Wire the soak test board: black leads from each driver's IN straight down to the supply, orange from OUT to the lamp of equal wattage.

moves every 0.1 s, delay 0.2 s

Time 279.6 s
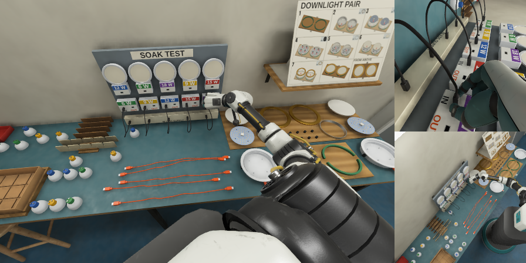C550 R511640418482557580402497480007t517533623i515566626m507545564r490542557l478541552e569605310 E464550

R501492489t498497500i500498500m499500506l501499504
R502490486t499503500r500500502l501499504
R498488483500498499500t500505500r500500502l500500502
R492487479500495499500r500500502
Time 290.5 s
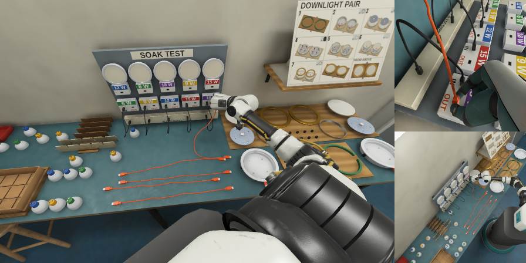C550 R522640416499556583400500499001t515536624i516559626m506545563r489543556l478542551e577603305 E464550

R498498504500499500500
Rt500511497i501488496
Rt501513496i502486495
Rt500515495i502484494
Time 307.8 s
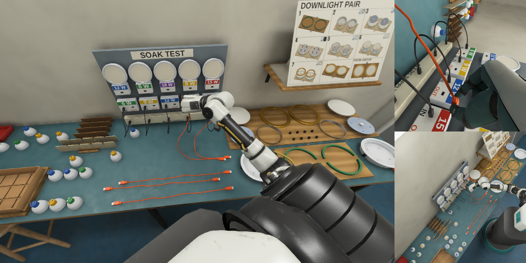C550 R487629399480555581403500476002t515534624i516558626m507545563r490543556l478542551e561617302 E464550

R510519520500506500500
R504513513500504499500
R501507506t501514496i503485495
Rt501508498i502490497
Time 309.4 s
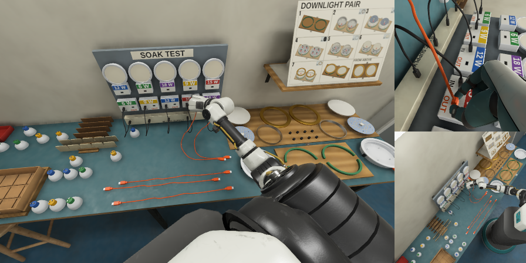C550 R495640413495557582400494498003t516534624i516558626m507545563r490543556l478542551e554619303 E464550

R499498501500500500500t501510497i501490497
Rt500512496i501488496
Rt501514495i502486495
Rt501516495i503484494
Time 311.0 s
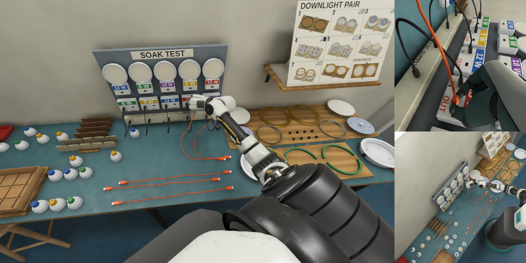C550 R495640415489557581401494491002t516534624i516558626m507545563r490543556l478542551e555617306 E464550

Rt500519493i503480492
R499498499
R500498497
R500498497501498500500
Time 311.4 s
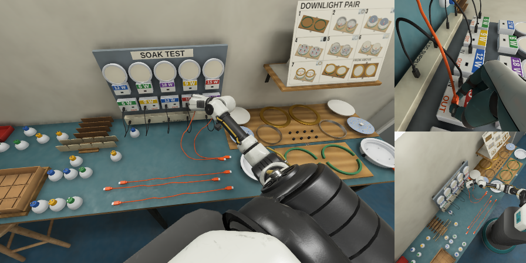C550 R495640414489557581401494491001t516535624i516558626m507545563r490543556l478542551e555617306 E464550

R499498498501496500500t501513496i503486495
R499498502t500508498i501491497
R499498504
R498498503t499509497i501490496
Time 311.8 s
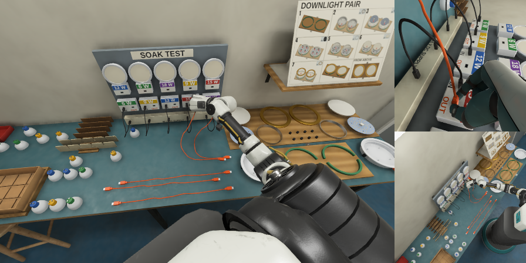C550 R495640414487556582401494488002t516534624i516558626m507545563r490543556l478542551e557616306 E464550

Rt500512496i502488496
R499499502t500514495i502486495
Rt500516495i502485495
Rt500518494i503482493
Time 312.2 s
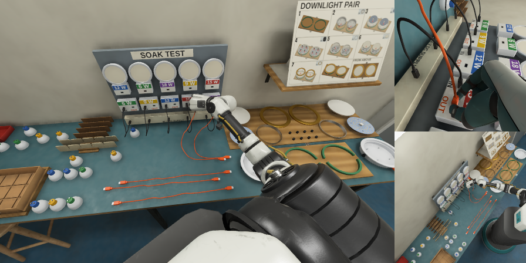C550 R494640415486557581401494488002t516534624i516558625m507545563r490543556l478542551e556616307 E464550

R499499502t501522491i504477490
R500499504500500498500t502529487i506471485
R500500505501500496500t502530486i506470484
R500500506i505469484
R499500507
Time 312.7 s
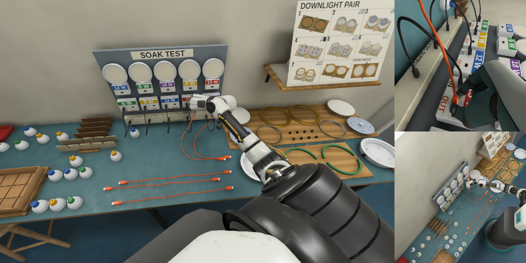C550 R495640415487557581401495488001t516535624i517558626m507545563r490543556l478542551e556616308 E464550

Rt502529487
hold
R500500506
hold
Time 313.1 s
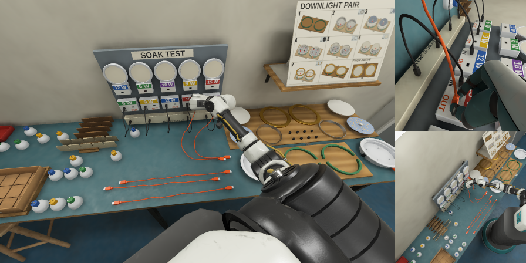C550 R495640416488557582401497487001t516536623i516558625m507545563r490543556l478542551e554616309 E464550

hold
R500500505
R501500504
R501500506500500499500
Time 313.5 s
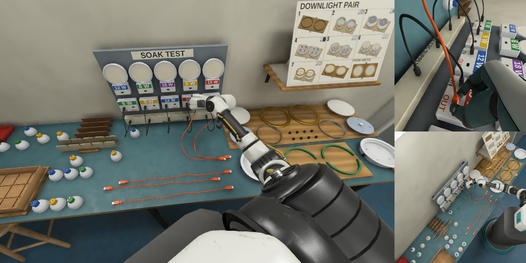C550 R495640416488557582401497487001t516536624i516558625m507545563r490543556l478542551e554616309 E464550

R500500509
R500499510
R499500509
hold
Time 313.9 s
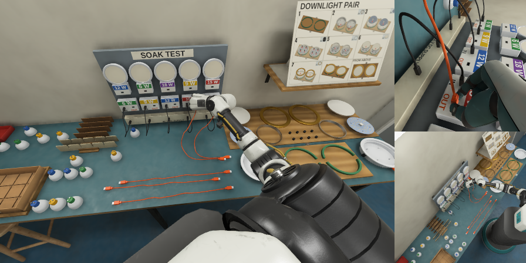C550 R495640417488557581401497487001t516536623i516558626m507545563r490543556l478542551e554615309 E464550

hold
R500499504t501522491i505475489
R500499502t500508498i502491497
R500499501t500499500i500501500
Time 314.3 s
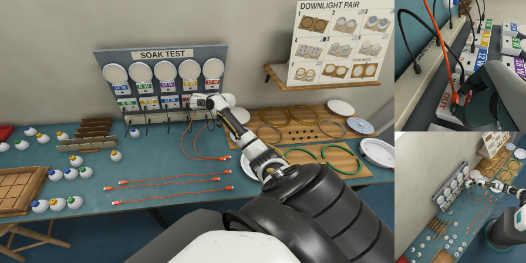C550 R495640418488557581401497487001t516536623i516558626m507545563r490543556l478542551e553615310 E464550

R499498500500500500500t500497500i500503500
R499499499t500495500i499504500
R499499497t499493500i499506499m500499505r500498504l500498504
R499500494501501499500t499493500i499506499m500499504r500499504l500499503
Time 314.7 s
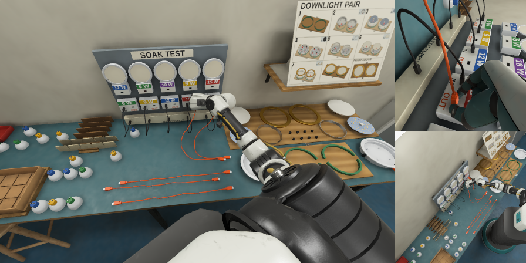C550 R495640417488557581401497487004t517533624i516561626m507545563r490543556l478542551e554615309 E464550

R499500490501502499500t499497501i500503500m500499507r500498507l501498506
R499500488501502499500t499500500
R499500488t499502500i500499500m500501504r500500503l500500503
R499500492501501500500m500500502r500500502l500500502
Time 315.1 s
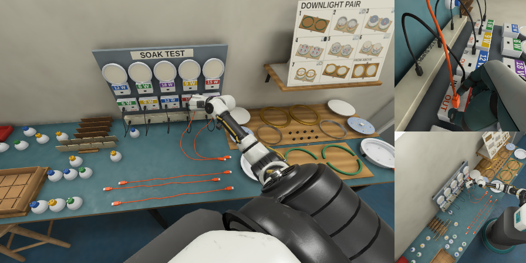C550 R495641414490556582401498489013t516527624i515567625m507543569r490541562l479540556e555616306 E464550

Rm500500502r500500502l500500502
Rm499500502
Rm499500502r500500501
Rm500500502r500500501
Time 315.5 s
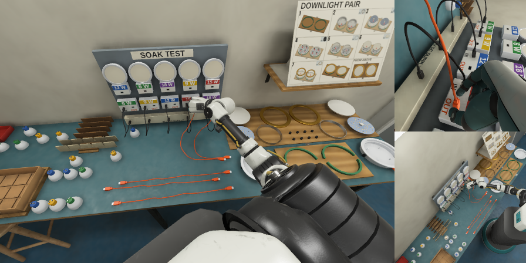C550 R495641412491556583401499490011t515529624i515566625m507544572r490540565l478539559e556618304 E464550

R499499499500500499500
R498500498m500500501
hold
hold
hold
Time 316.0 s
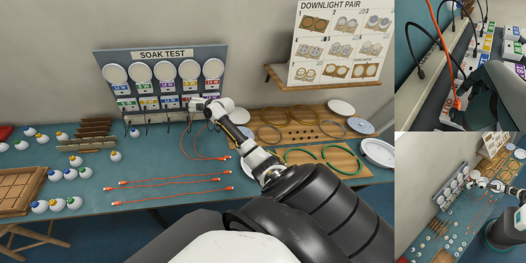C550 R494642412491556583401499490011t515529624i515566625m506543574r490540566l478539559e555618304 E464550

Rt500504500i500496500
hold
Ri500496500
Rt500503500i500496500
Rt500503500i500496500
Rt500503500i500496500
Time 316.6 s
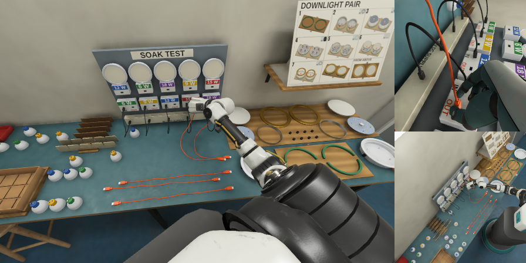C550 R494642412491556582401499490005t515532624i515562625m506543574r490540566l478539559e555618304 E464550

Rt500499500i500499500
Rt501510497i502490496m500500498r500500499l501500499
Rt502519493i504481492m500500497r500500497l501500497
Rt503526489i505476488m500500497
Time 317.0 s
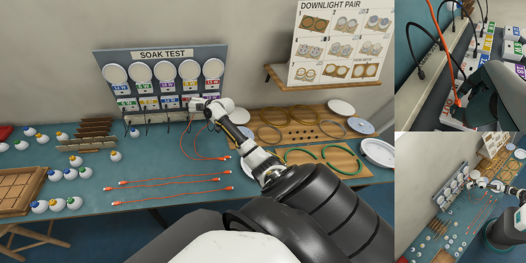C550 R494642412491556582401499490003t515533624i516559626m506543574r490540566l478539559e555618304 E464550

R500498500m500500497r500500497l501500497
R501497500t503526489i504476488m500500497r500500497l500500498
R500495502t502525489i505475488m500500497r500500497l500500498
R500496504m500500497r500500497l500500498
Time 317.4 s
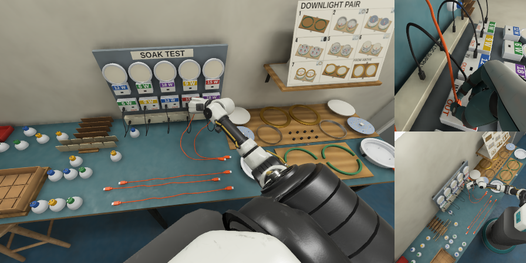C550 R494642412491556582401499490000t517538623i516555624m506544571r490540563l479539556e555618304 E464550

R500497506t502525488i505474487m500500497r500500497l500501498
R500497508t501526488m500500497l500501498
R500497509
R500498511t501526488m500500497r500501498l500501498
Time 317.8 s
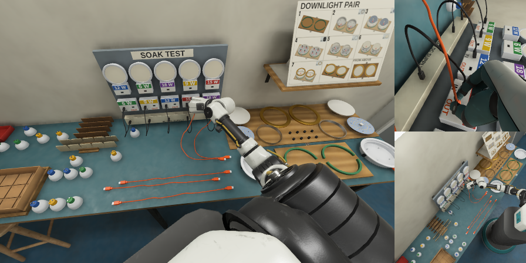C550 R495642412491556582401499489000t517538623i517554624m506544567r490540559l479540554e555618305 E464550

R499498512
R498498511
R499498512t502527487i504475487m500501499r499501499l500501499
hold
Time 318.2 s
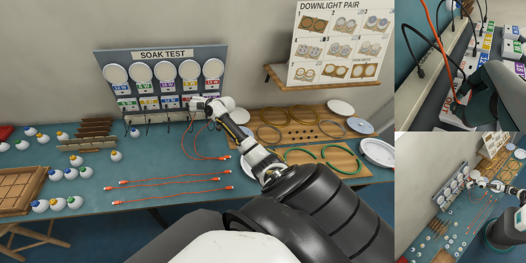C550 R495641414491557582401499489000t517538623i517554624m506544564r491541557l478541551e555617307 E464550

hold
R499499508t501524489i503478489m500500501r500501501l500500501
R499499505501500500500t500512496i501491496m500498503r500499502l501498504
R499499502t498497500i498506501m500500506r500499505l501498506
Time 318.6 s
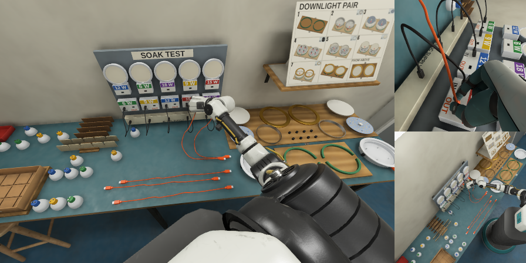C550 R495641415490557582401499489000t517538623i518553624m506545563r490542556l478542551e554617308 E464550

R499499501t498491501i498512502m500499506r500499508l501498507
Rt498490501i497513502m500500505r500499507
Rt498491501i497514502m500500502l500499503
R498498501t499497500i498505500m500500502r500500502
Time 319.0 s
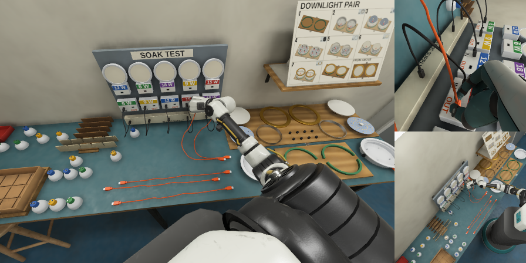C550 R495641413490556582401499489004t516532624i516559624m506544569r490541563l479539558e555617305 E464550

R499497500501501499500i500499500m500500502
R500497500t500501500m500500502
Rm500500502
Rm500500502
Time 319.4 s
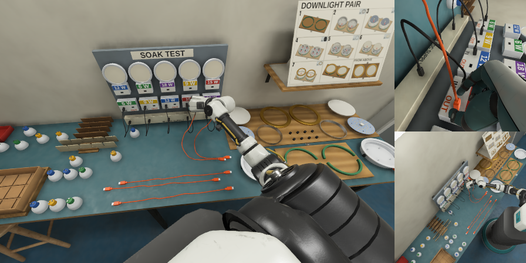C550 R495641414491556583401500490012t515527624i515567626m507543572r490540566l478539559e555617305 E464550

hold
Rt500499500i500501500
R499498497
R499497496
R500495494
R500493492
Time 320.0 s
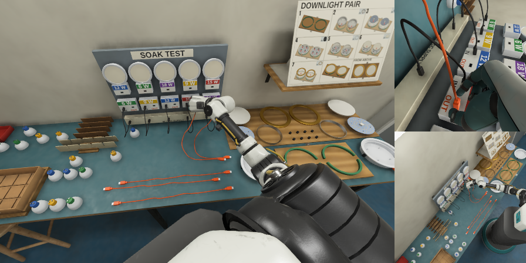C550 R495641414491556583401500490012t515527624i515566626m507543574r490540566l478539559e555617305 E464550

R500492490
R500491487
R498489483500498500500
R494488478500495499500
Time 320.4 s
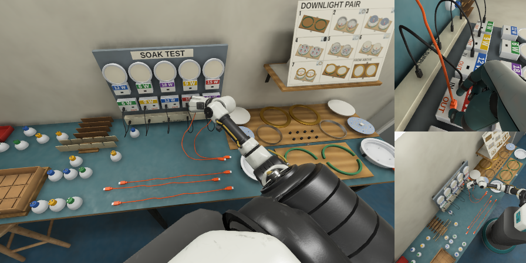C550 R495639411491556583401500490013t515527624i515566626m507543574r490540566l478539559e557617304 E464550

R486488471500491499500
R479490465499487499500
R472493462499484499500
R468496463499482499500
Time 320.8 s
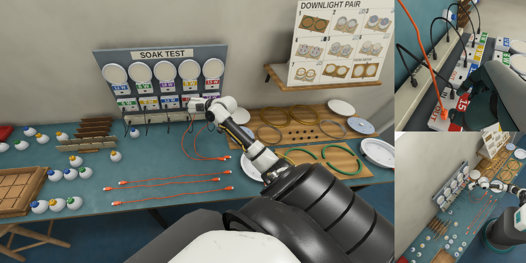C550 R492635402486556582401501483013t515527624i515566626m507543574r490540566l478539559e562617301 E464550

R465499464499481499500
R465501466499481499500
R466503467499481499500
R466503468499481500500
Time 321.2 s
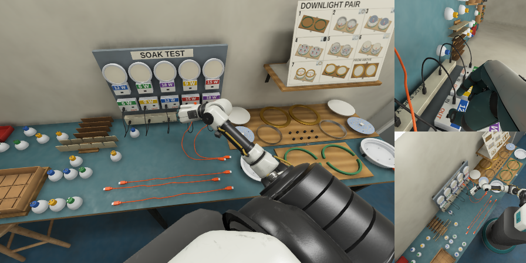C550 R479634386467557575409502459013t515527624i515566626m507543574r490540566l478539559e560619298 E464550

R466504469499481500500
R466505470499481500500
R467505470499481500500
R467506471500481500500
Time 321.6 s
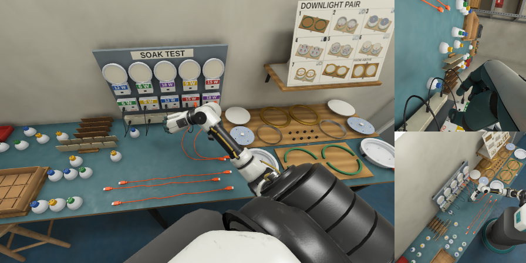C550 R464636373449558563423502436013t515527624i515566626m507543574r490540566l478539559e550624296 E464550

R468506471500482501500
R468507471499482501500
R469507472499481501500
R469508472499481500500
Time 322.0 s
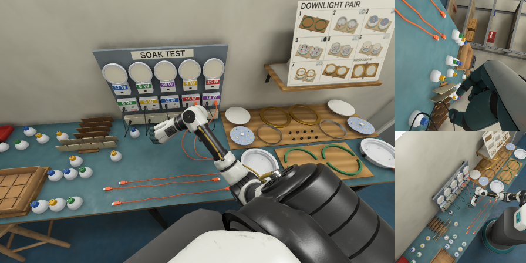C550 R450639360433558547443502418013t515527624i515566626m507543574r490540566l478539559e536627294 E464550

R469509472499481501500
R469510472500482501500
R470511472500482501500
R470513471500481500500
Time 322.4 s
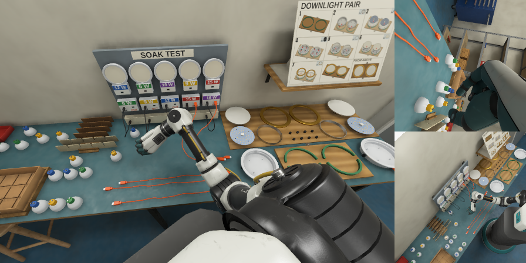C550 R436643347422557526468500405013t515527624i515566626m507543574r490540566l478539559e520627293 E464550

R471516470499481500500
R472519471500483500500
R477523473500486500500
R483524478500489500500
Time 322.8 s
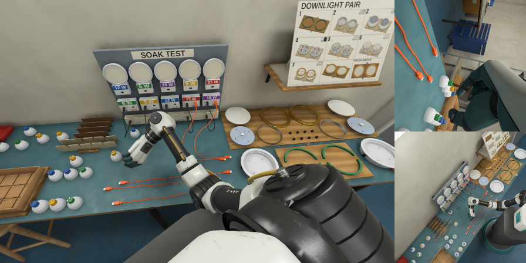C550 R424649335417556504495500400013t515527624i515566626m507543574r490540566l478539559e504624292 E464550

R490521485501493500500
R495516490501497500500
R499509495
hold
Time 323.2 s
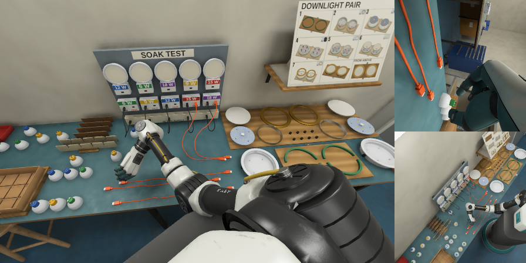C550 R416659325418556490512500401013t515527624i515566626m507543574r490540566l478539559e495621291 E464550

hold
hold
R499510500i500499500
R499521500t501508499i501491498m500500499r500500499
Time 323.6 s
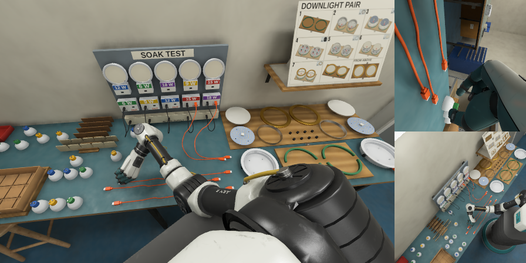C550 R416662324418556489513500401013t515527624i515566626m507543574r490540566l478539559e495621290 E464550

R500527500t500503500i500498500m499500500r500499500
R500528500t501510497i501490497m500500499r500500499l501501499
R500523500t500498501i500503501m500500501r500500501l501500500
R500515499t500497501
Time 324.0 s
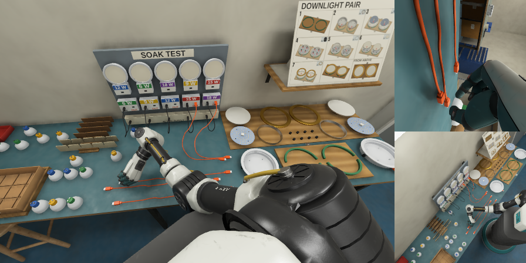C550 R416671324418556489513500401006t515531624i516562625m506543574r490540566l478539559e494619292 E464550

R501507499i499505501l500500501
hold
R500501498
hold
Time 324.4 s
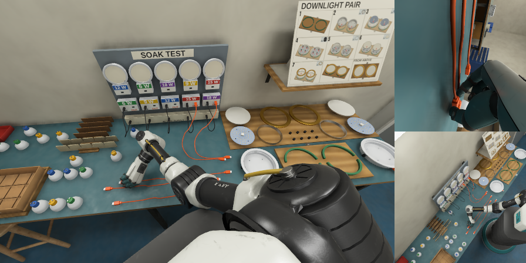C550 R416677325417555489513500401008t515530624i515563625m506543575r490540566l479539560e493617296 E464550

Rt500505500i500497500
hold
Rt501505500
Rt501505500i501495500
hold
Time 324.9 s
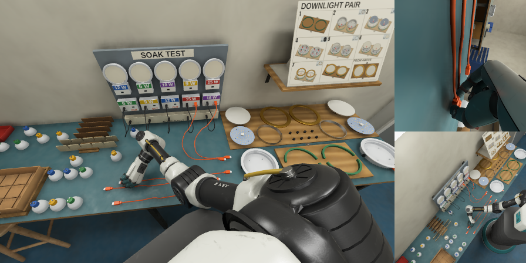C550 R415677325417555489513500401004t514534624i515563625m506543575r490540567l479539560e493617296 E464550

Rt501502499i501497499r500500499
Rt501508497i501491497m500500498r500500498l500500498
Rt502515494i503485494m500500497r500500497
R500499499t502516494i503483494m500500497r500500497l501500497
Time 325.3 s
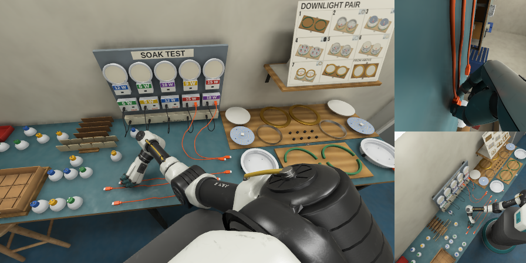C550 R415677325417555489513500401002t515535625i515562626m506543575r490540566l479539560e493617296 E464550

R499490500m500500497r500500497
R499477502500501499500i503483494m500500497r500500497l501501497
R500464505500504500500t501509497i502488496m500500497r500500497
R502456509500507501500t501505499i501492498m500500497r500500497l500500498
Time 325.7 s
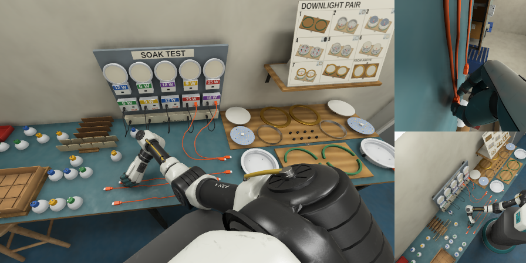C550 R416674325418556490513500401000t515537624i516561625m507544571r490540562l479539557e493617295 E464550

R504453513500510501500t501506498m500500497r500500497l500500498
R506452516500513501500t501509497i501490497m500500497l500500498
R510454518500516500500t501512496i502489496m500500497r500501498l500501498
R512455520501518500500t501513496i502487496m500500497l500501498
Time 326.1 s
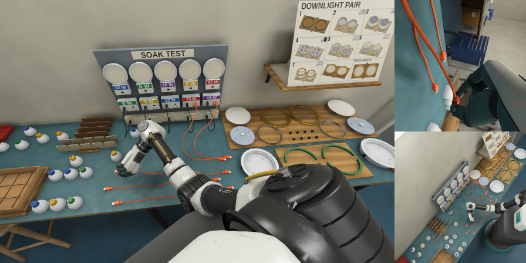C550 R417657330417555499501500400001t515536624i516561625m507544567r490540559l479540554e497622291 E464550

R514458521501519501500t501515495i502486495r500501499
R516462522500519501500t502516494i502484494m500501498r499501499l500501499
R517465523500519501500
R518469523501518500500r500501499
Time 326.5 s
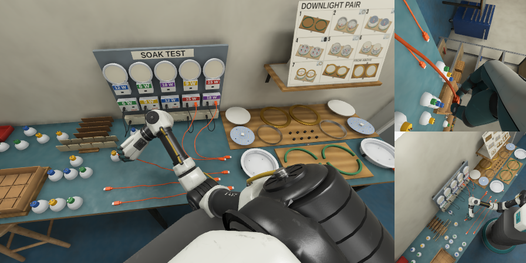C550 R422639340420555522475501403000t515537624i516560625m507544564r490541557l478541551e504625289 E464550

R519472524501518500500t502513496i503487495r500501499
R520475526501518501500t501508498i501492497
R522478528501519501500t501506498i501493498r500501499
R523482528501519500500r500501500
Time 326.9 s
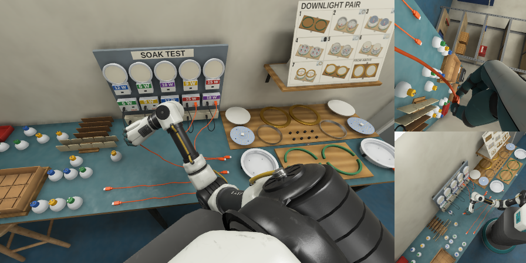C550 R431626352428555543450501414001t515537624i516560625m507545563r490542556l478542551e511627291 E464550

R523486529501519500500i501493498m500500501
R523490530500518500500t501508498i501492498
R525495532500519500500t501507498i501493498
R525499533501519500500t501508498i501492498
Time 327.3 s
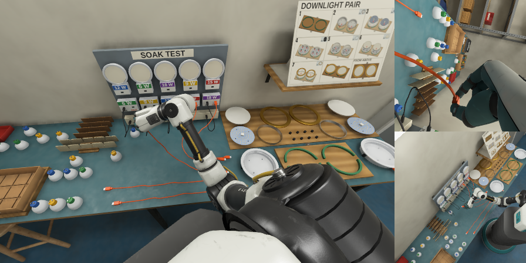C550 R441620365442554561428501431002t515536624i516561625m507545563r490543556l478542551e519627294 E464550

R526504534501519500500
R525509533501518501500t501509497i501490497
R524514534500518501500t502511496i502488496m500500499
R524519535500519500500t501513496i502487496
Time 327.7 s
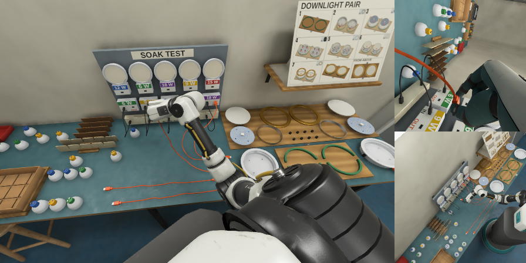C550 R453621381461554574412501452001t515536624i515561625m507545563r490543556l478542551e527626297 E464550

R522524534500518500500t502514495i503485494
R520528534500516500500t502516495i503484494
R515527530501513499500
R510524525501509499500t502516494
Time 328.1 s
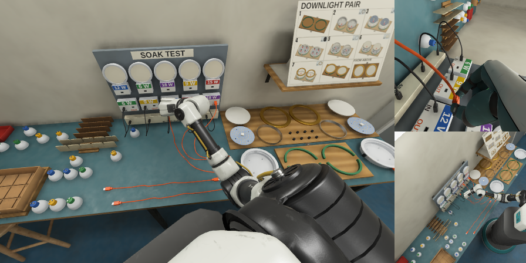C550 R463630396480554582403500477001t515536624i516560625m507545563r490543556l478542551e530626298 E464550

R505519519500506500500
R503512513500504500500
R501505506t502513495i502487495
Rt502508498i501492498
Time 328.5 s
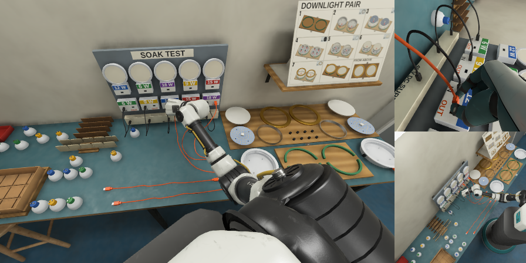C550 R468640407491555583401500489001t515537624i516560625m507545563r490543556l478542551e529625300 E464550

Rt501506498i500494498
Rm500500501
hold
R499499499499500500500t501508498i501493498
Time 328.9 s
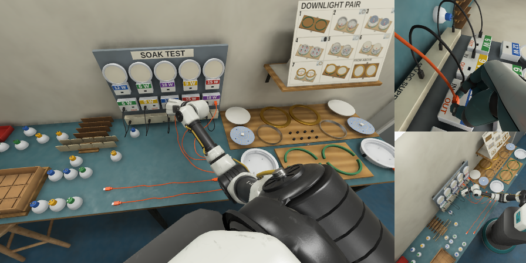C550 R468641408491554584401500490002t515536624i516561625m507545563r490543556l478542551e528624300 E464550

R500497502495499501500i501492498
R501496505492498502500
R501496505494498502500t501509497i502490497m500500499
R500498504497499501500t501508497i501491497
